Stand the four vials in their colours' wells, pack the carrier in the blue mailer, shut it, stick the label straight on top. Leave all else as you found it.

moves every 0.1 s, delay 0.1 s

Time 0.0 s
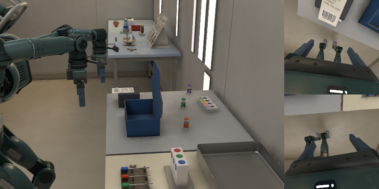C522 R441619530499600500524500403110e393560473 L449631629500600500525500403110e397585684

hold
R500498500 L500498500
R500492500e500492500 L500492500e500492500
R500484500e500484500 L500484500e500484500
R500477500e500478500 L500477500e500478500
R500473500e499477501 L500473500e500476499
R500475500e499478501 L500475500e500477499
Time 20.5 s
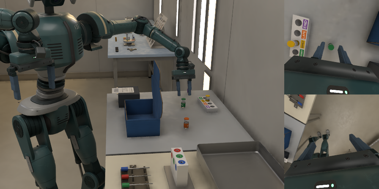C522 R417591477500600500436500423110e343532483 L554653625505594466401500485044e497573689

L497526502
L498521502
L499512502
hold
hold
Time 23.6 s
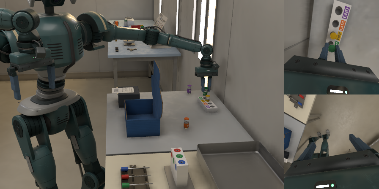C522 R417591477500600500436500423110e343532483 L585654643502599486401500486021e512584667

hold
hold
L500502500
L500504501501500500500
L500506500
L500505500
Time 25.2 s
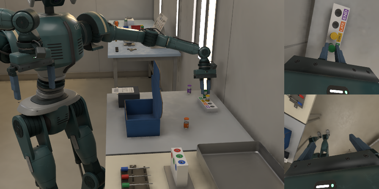C522 R417591477500600500436500423110e343532483 L585658644505595468401500485021e510587670

L500506500500500500500
L500506500
L500506500
L500506500
hold
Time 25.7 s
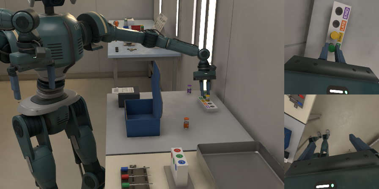C522 R417591477500600500436500423110e343532483 L585661644505594467401500485021e510588669

hold
L500500500
hold
L500500500500500500512
hold
hold
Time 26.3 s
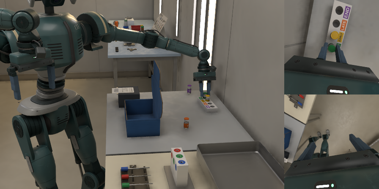C522 R417591477500600500436500423110e343532483 L585662644505594467401500486030e510589669

L500500500
L500499500
L500488499
L498477497500501500511
L492475482498504500500
L484481464495507501500e496490510
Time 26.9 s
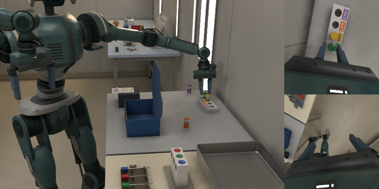C522 R417591477500600500436500423110e343532483 L584657643505594467401500486036e509587671

L479489451493509501500e497493507
L477494448493510501500
L476496447493510501500
L477497448492510501500
L477497448492510501500
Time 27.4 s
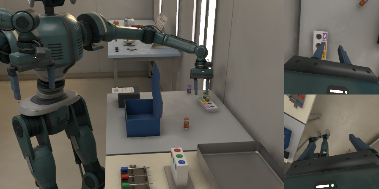C522 R417591477500600500436500423110e343532483 L574651620498590457400498502044e508584674

L476496447493511501500
L476496446493511501500
L477496448493510501500e506507485
L476496448492510501500e507507483
L476496448492510501500e508508480
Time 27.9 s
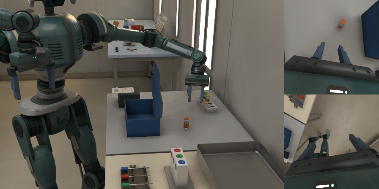C522 R417591477500600500436500423110e343532483 L561649592487584447402498521044e511588668

L477497449493510501500e508509478
L480499454494509500500
L485506468496506500500
L492514484498503500500
L498513496499501500500
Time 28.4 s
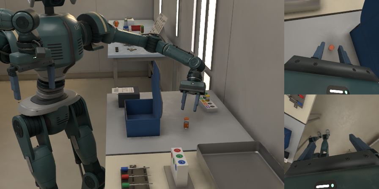C522 R417591477500600501436500423110e343532483 L550649569477577441407500536044e514592657

hold
hold
hold
L498510501500500500490
L495521502
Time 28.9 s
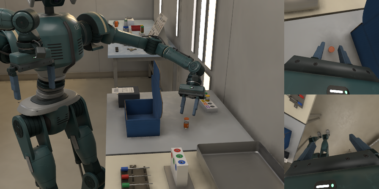C522 R417591477500600500436500423110e343532483 L549652567476577440407500537044e514594656

L496526502
L499521501
L500512500
L500504499
hold
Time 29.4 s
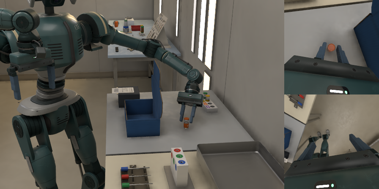C522 R417591477500600500436500423110e343532483 L548662568476577440407500537034e513598655

L500500500500500500481
hold
hold
hold
hold
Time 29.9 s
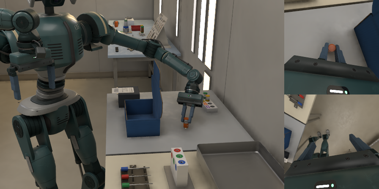C522 R417591477500600500436500423110e343532483 L548662568476577440407500537021e513598655

hold
L500500501500500500493
L500500501500500500504
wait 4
L504492504500499500500
L508485511501497500500
L517484524503493500500
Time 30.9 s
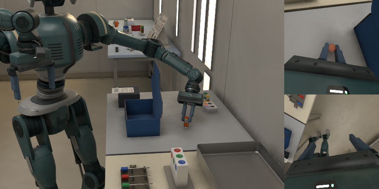C522 R417591477500600500436500423110e343532483 L549660569477577440407500536021e513598655

L524488535504490500500
L530490542504489500500e497485518
L531491544505489499500e497485516
L530491543505488499500e497487514
L530491543505488499500
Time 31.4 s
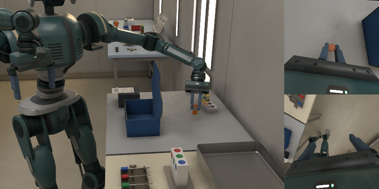C522 R417591477500600500436500423110e343532483 L563654589488581443402499519021e512591664

L530491544505488500500
L531491544505488500500
L530491544505488499500
L530492543505489499500
L528497541505490499500
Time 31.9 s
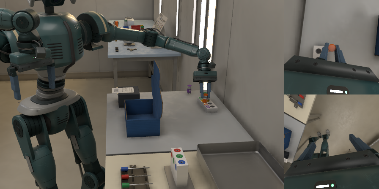C522 R417591477500600500436500423110e343532483 L579649612501586449400499497021e511587668

L524503534504491499500
L515511522502494499500
L506516509501497500500
L501513501
hold
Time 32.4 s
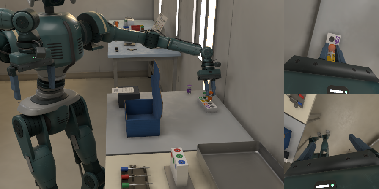C522 R417591477500600500436500423110e343532483 L587653624507588454401500486021e512588665

hold
hold
L500501499
L500503498
L500505498
L500505498
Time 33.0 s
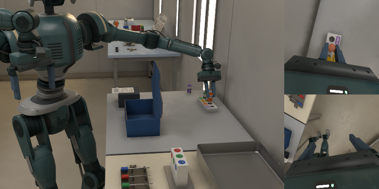C522 R417591477500600500436500423110e343532483 L587655623507588454401500486021e512589664

L500505499499500500500
L500504499
L501503498
L501502497499500500500
L500501499494500499500
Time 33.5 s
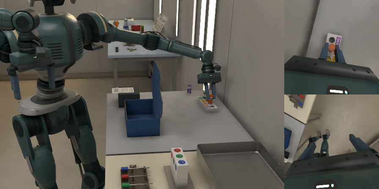C522 R417591477500600500436500423110e343532483 L588657622507588453401500486021e512590663

L499500501490500498500
L500500503489500498500
L500500503490500498500
L500501503491500498500
L500503503494500499500
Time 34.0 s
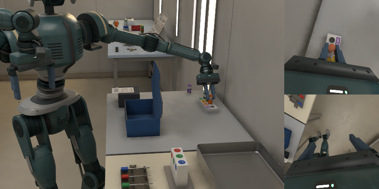C522 R417591477500600500436500423110e343532483 L587657623509579439401500486021e511593665

L500505501
L499506500
L500506500
L500505500
L500505500
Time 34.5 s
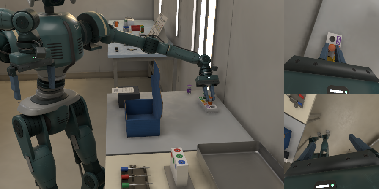C522 R417591477500600500436500423110e343532483 L587660624509576436401500486021e511595664

L500504500
hold
hold
hold
L500500500500500500512
hold
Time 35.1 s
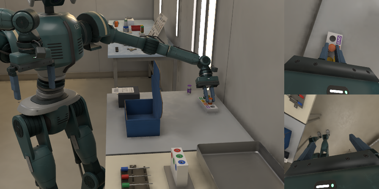C522 R417591477500600500436500423110e343532483 L587661624509576436401500486021e511596662

hold
hold
L500496500e501494504
L499485500
L497477507502499501511
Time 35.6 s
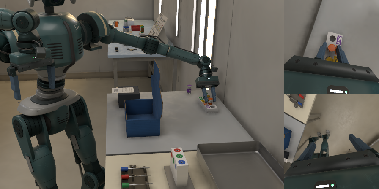C522 R417591477500600500436500423110e343532483 L587661623509576436401500486033e511595663

L492478523506497502500
L487484538510495503500
L483490547513493504500
L481495549514493504500
L481496551515493504500
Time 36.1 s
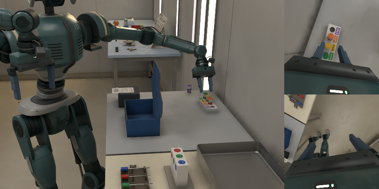C522 R417591477500600500436500423110e343532483 L583651637510584448402499479044e505585678

L481496552515493505500
L481496552515492505500
L481497550514493505500
L482498548513493504500
L485503539511495503500
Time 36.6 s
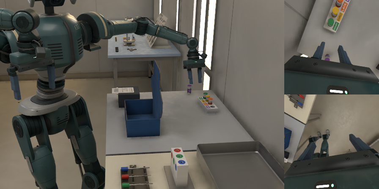C522 R417591477500600500436500423110e343532483 L573649664509596473406499466044e497574689

L492510523507497502500
L497514508
L500510502
L500503500
hold
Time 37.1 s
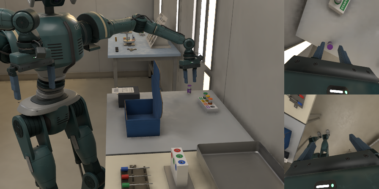C522 R417591477500600500436500423110e343532483 L569653675507598484408500461044e495572690

hold
L500500500
hold
L499505503
L499512507500500500490
L499518507
L500520504
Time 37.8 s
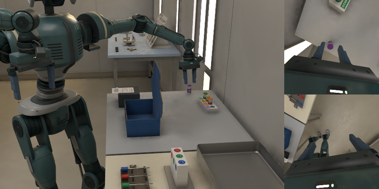C522 R417591477500600500436500423110e343532483 L569655676507598484408500461039e496572690

L500518501
L500514500
L500508500
hold
hold
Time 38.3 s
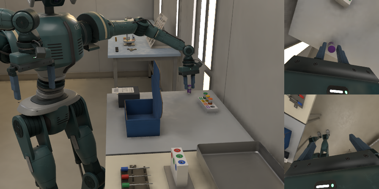C522 R417591477500600500436500423110e343532483 L569663677507598484408500461034e497576688

L500500500500500500481
hold
hold
hold
hold
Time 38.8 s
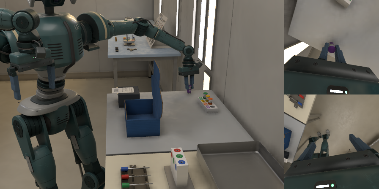C522 R417591477500600500436500423110e343532483 L569663677507598484408500461021e497576688

L500500500500500500493
L500500500500500500504
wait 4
L499490496
L497478491499500500500
L495469480498500499500
L492467468497500499500
L492467461496500499500
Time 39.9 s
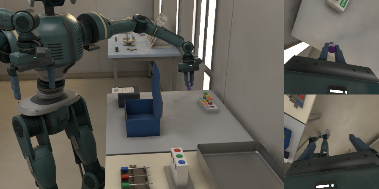C522 R417591477500600500436500423110e343532483 L568656673508598483408500461021e495571691

L493468459496500498500
L497472455496500498500
L502479452496500499500
L510488450496500499500
L516496451496500498500
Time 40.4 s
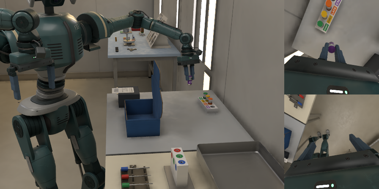C522 R417591477500600500436500423110e343532483 L565641651510597476408500460021e493567692

L521503452496500498500
L526507455496500498500e525526473
L532512459496500498500
L536515464496500498500
L533522471496500498500
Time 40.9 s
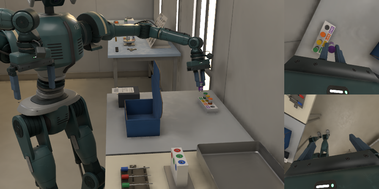C522 R417591477500600500436500423110e343532483 L577642627513594469408500460021e504580680

L529524477497500498500
L518524487
L508521495
L501514501
hold
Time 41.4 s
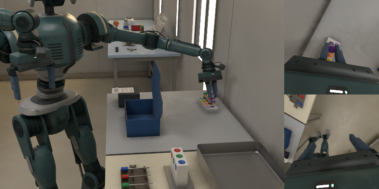C522 R417591477500600500436500423110e343532483 L588654616515593466408500461021e512590664

L500500501
hold
L500500500
L500502499
L500505498501500500500
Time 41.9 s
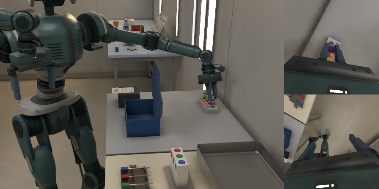C522 R417591477500600500436500423110e343532483 L588655616515593466408500461021e512591664

L500506498
L500505499
L499504501
L498503503
L498502504502500501500
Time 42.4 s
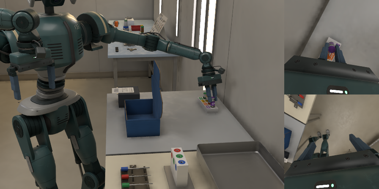C522 R417591477500600500436500423110e343532483 L588657616515593466408500461021e512592663

L500501501506500503500
L501501498509500504500
L501501497510500505500
L501502497510500505500
L502502497509500504500
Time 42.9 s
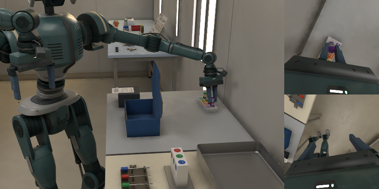C522 R417591477500600500436500423110e343532483 L588658616509597478408500461021e514592657

L501503498506500502500
L500505500
L500506500
L500506500
L500506499
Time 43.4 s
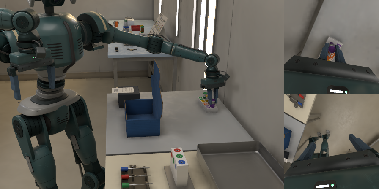C522 R417591477500600500436500423110e343532483 L589660615506599485408500461021e516592651

L500506500
hold
hold
hold
L500500500500500500529
hold
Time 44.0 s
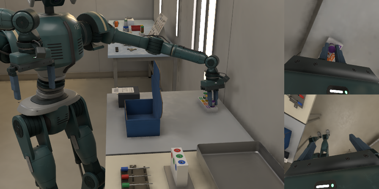C522 R417591477500600500436500423110e343532483 L589662615506599485408500461021e516593650

hold
hold
hold
hold
L499500504500502500532
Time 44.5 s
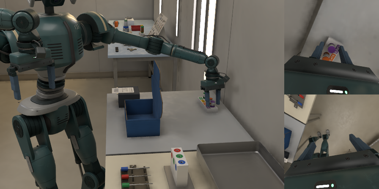C522 R417591477500600500436500423110e343532483 L589662615506599485408500461050e516593650

L497500511500506500500
L494499520500511500500
L492499526499515500500
L492499527499515500500
L494499521499512500500
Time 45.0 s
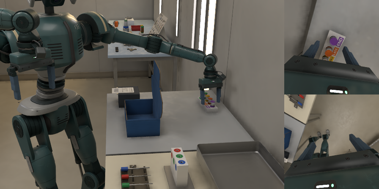C522 R417591477500600500436500423110e343532483 L586662623504599484403500474081e515592656

L496499514499508500500
hold
hold
hold
L500508501501500500492
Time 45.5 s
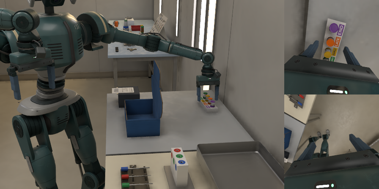C522 R417591477500600500436500423110e343532483 L585662629502598482401500486082e513592660

L500516502
L500519501500500500500
L500515500
L500509500
hold
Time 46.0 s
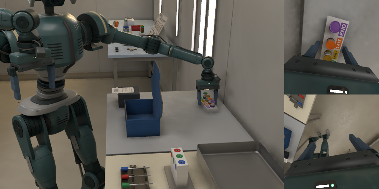C522 R417591477500600500436500423110e343532483 L585668629502598483401500486074e513595658

hold
L499500500500500500476
hold
L500500500
hold
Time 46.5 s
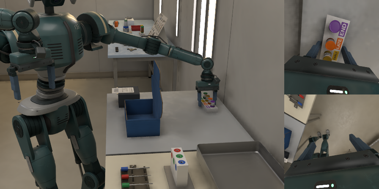C522 R417591477500600500436500423110e343532483 L584669629502598483401500486063e513595658

hold
hold
L500500500500500500492
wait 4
L500492500
L500484500e501489507
L500476500
L500474500
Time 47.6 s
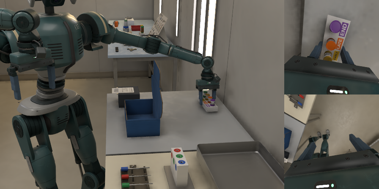C522 R418591477500600500436500423110e343532483 L585666629502598483401500486056e513593659

L500478500
L500484500
L500491500
hold
hold
